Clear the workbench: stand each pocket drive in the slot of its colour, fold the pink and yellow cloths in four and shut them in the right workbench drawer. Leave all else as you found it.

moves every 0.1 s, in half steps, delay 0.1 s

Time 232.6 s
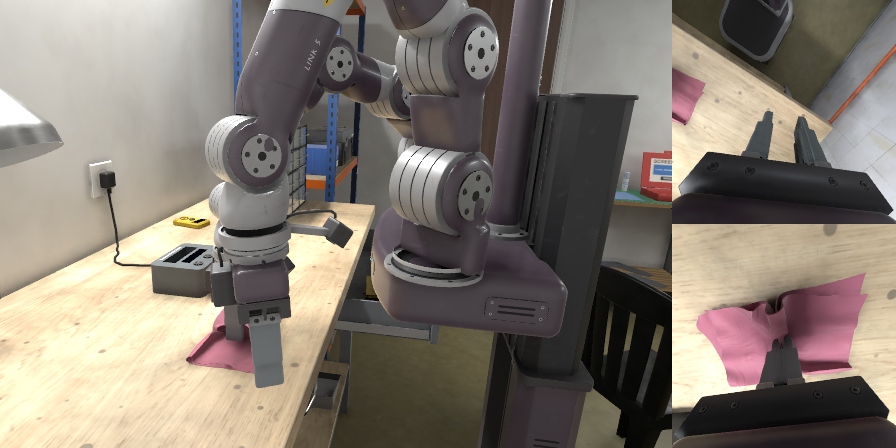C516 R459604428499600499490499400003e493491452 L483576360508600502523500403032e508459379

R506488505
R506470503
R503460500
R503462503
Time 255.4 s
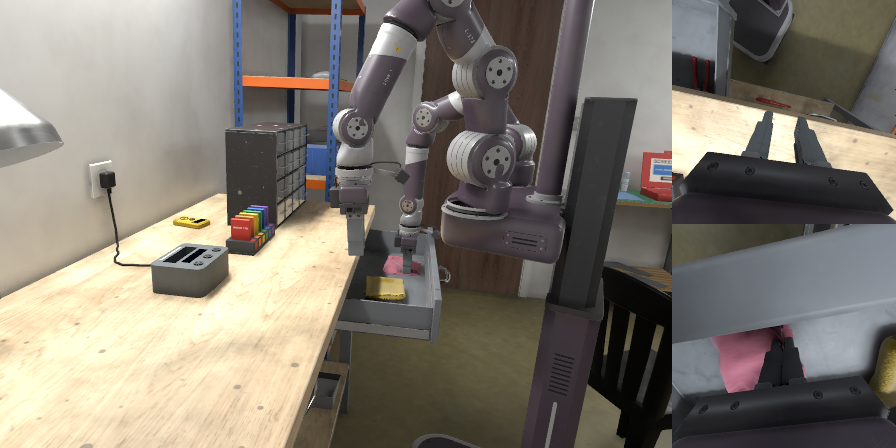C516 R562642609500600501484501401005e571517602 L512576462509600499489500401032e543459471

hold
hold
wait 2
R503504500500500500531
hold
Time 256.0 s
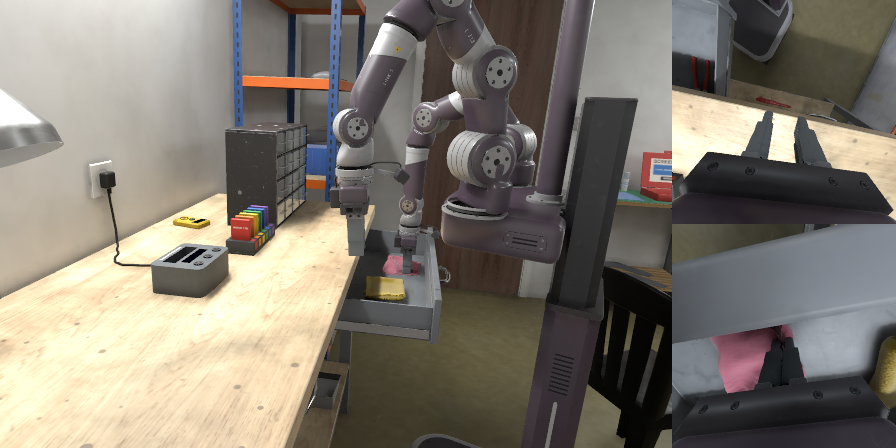C516 R562642609500600501484501401005e571517601 L512576461509600499489500401032e543459471

hold
R501504499
R501500499
R501486499
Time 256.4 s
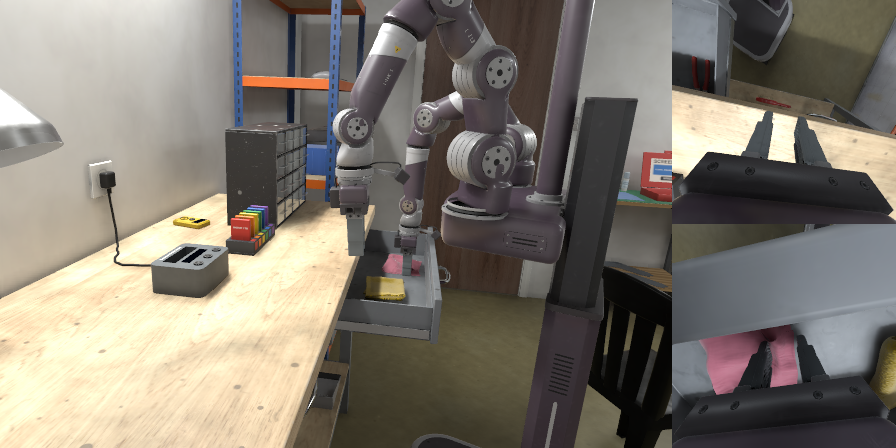C516 R562642609501600501484501401036e571517601 L512576461509600499489500401032e543459471

R497466500
R487438505e485440510 Le501500501
R479418508e487422505 Le503500503
R474406511
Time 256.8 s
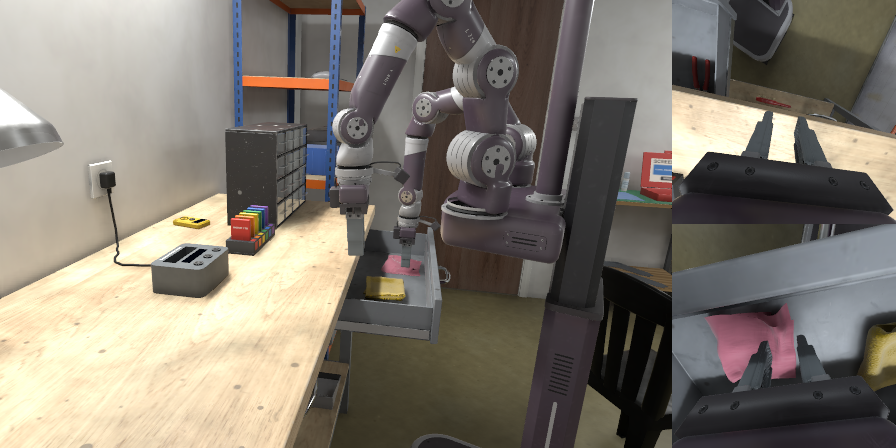C516 R560633609500600501484501401036e570510601 L512576462509600499489500401032e543459471

R472402512
R475406512
R481420512
R490454507
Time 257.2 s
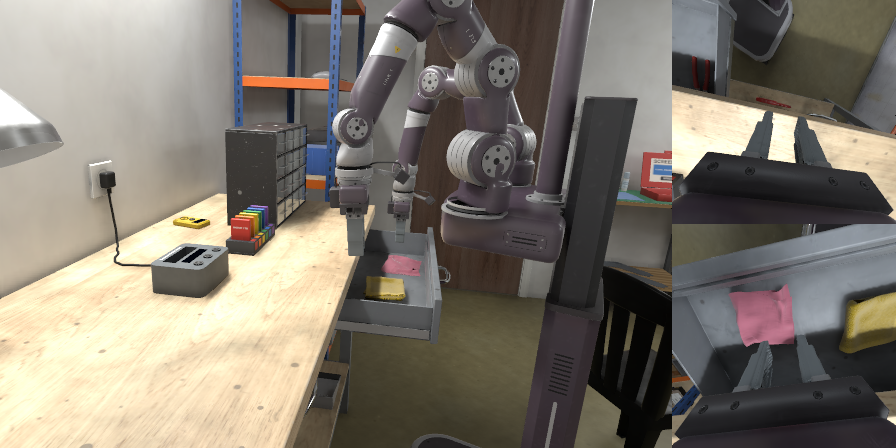C516 R555613612500600501484501401036e572492598 L512576462509600499489500401032e543460471

R497484503499500499500
hold
hold
hold
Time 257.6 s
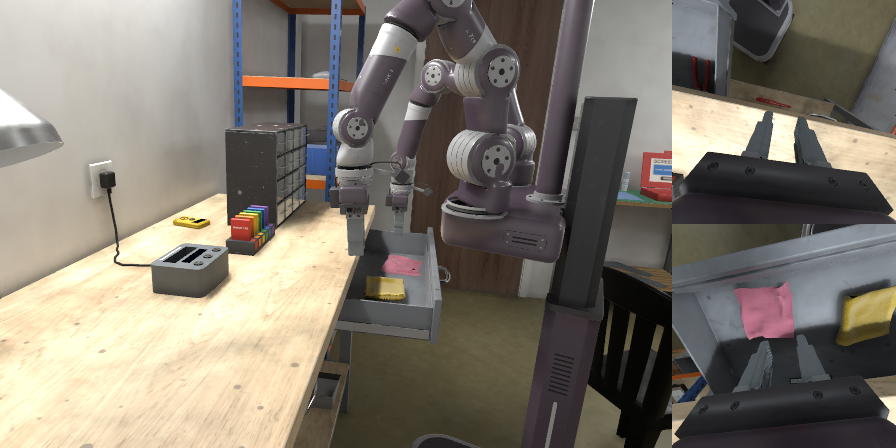C516 R554609612501600500484500401036e574488596 L512576462509600499489500401032e543459471

hold
R503500500
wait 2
R506498503500500500464 Le511508502
R520488516500500503500
R538478533502500507500
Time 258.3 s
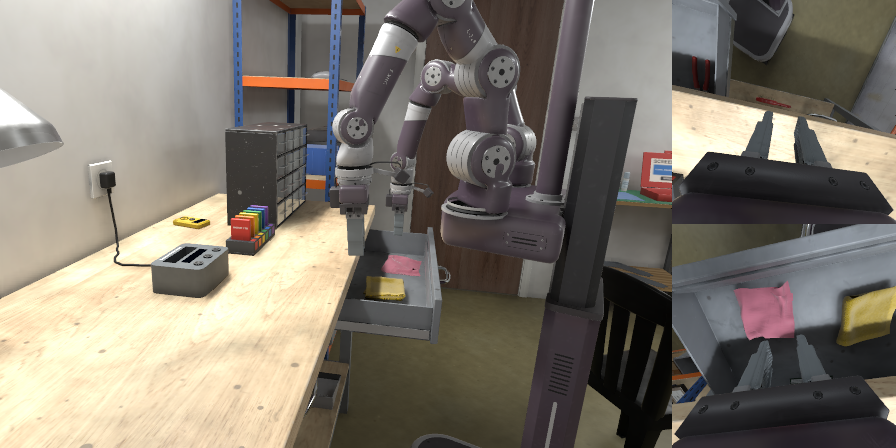C516 R554609613501600500484500401028e574488597 L512576462509600499489500401032e544460471

R556470549502500510500
R569470558502500510500
R577472561500500508500
R583476561502500507500
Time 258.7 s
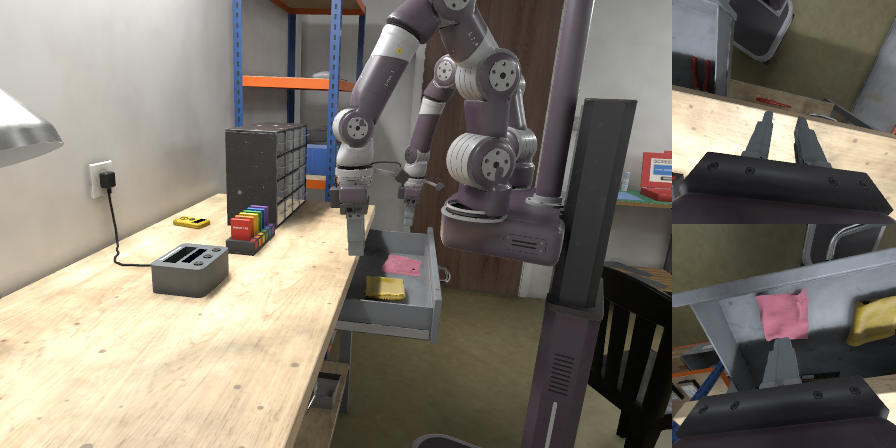C516 R565604623494600501484500401000e586483601 L512576462509600499489500401032e544460472

R584484559503500508500
R587492553502500510500
R590504548502500510500
R591518540503500511500
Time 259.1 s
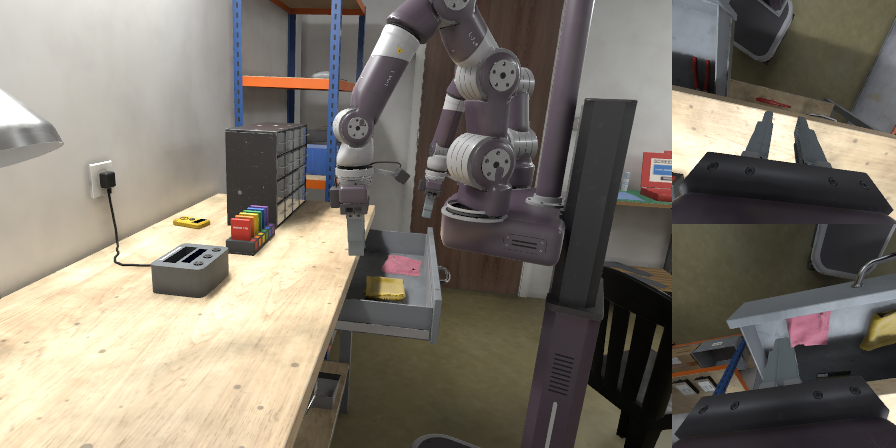C516 R582600635487599502484500401000e601482605 L512576462509600499489500401032e544461472

R584540527503500514500
R573560510503500514500
R555578491502500513500
R535586477503500511500
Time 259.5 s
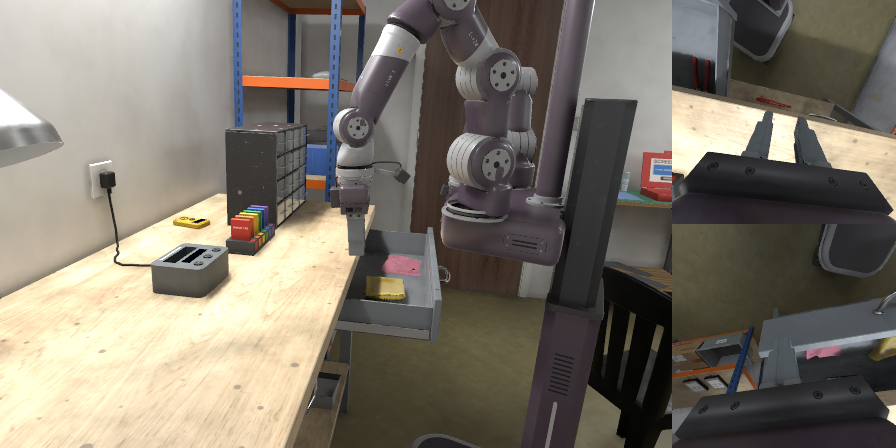C516 R600608642476597503484499401000e615491609 L512576462509600499489500401032e544461472

R514590470503500511500
R497584468503502508500
R486568474502502507500e501562501
R482546484503500506500e497542506 Le503504500
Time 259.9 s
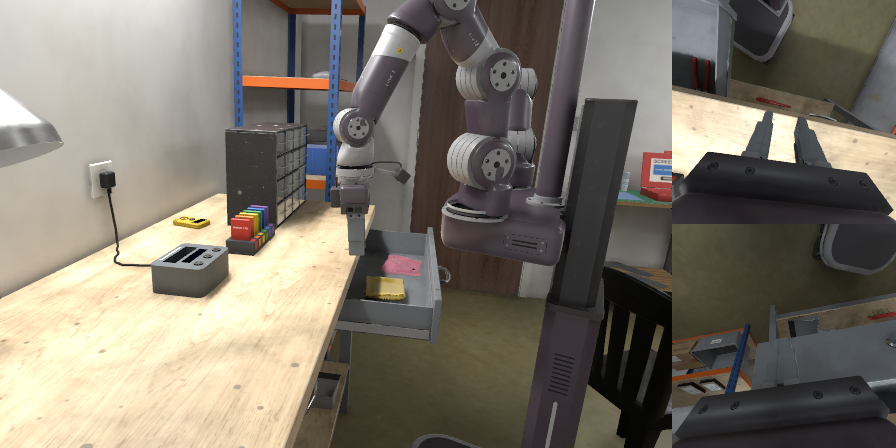C516 R604627637468595505484499401000e621508609 L512576462509600499489500401032e544460472

R488524492
R496508496
R499500499500500500500
hold
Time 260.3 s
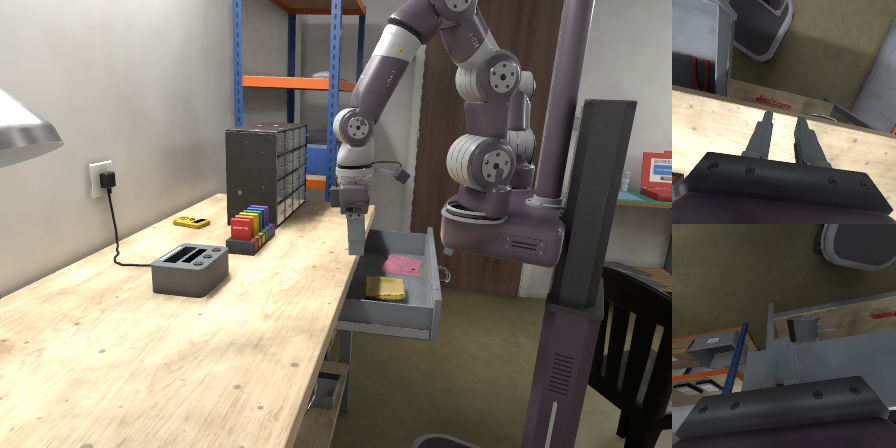C516 R602634635466594506484500401000e621514610 L512576462509600499489500401032e545461472

hold
hold
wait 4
R477498504
R456498506
